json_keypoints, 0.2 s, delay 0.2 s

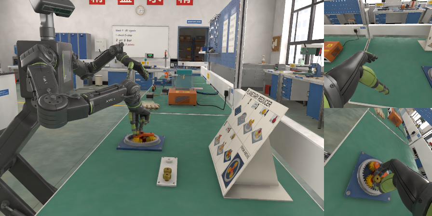R 420 -201 67, 0 0 -100, 41 91 0, 18, tips 15 30 124, 24 63 125, 6 64 125, -10 40 61, -21 39 55. L 437 272 254, 12 -53 -84, -98 -21 -1, 96, tips 15 12 123, 21 -106 124, 4 -106 125, -13 -107 122, -28 -104 102. Base. Camera 399 -1332 399, 11 97 -20, 99 -11 2
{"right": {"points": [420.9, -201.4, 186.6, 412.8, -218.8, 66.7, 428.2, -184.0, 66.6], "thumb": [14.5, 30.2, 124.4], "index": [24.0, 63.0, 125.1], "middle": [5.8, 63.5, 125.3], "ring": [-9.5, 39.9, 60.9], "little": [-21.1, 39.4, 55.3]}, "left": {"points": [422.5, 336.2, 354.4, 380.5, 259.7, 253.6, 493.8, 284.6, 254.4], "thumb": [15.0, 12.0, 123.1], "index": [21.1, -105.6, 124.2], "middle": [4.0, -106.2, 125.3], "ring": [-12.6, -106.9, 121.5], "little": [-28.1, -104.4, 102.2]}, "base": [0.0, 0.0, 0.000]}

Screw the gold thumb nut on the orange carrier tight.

{"right": {"points": [420.8, -201.4, 187.6, 410.1, -204.5, 67.6, 432.3, -197.5, 67.7], "thumb": [18.4, 50.9, 117.5], "index": [21.9, 54.1, 122.3], "middle": [5.6, 53.7, 121.3], "ring": [-9.5, 39.9, 57.9], "little": [-21.1, 40.4, 53.3]}, "left": {"points": [422.7, 336.1, 354.3, 380.7, 259.7, 253.5, 494.0, 284.6, 254.2]}, "base": [-0.1, 0.1, 0.000]}
